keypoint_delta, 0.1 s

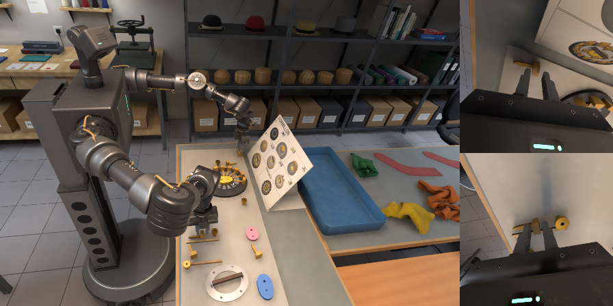R -49 857 598, 0 100 0, 98 0 19, 24. L 117 838 1129, 0 100 0, 30 1 -95, 24. Base. Camera 904, 4 61 79, 100 -7 0

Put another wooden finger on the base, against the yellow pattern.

R500508500514499503485499498 L500500500 B500500500
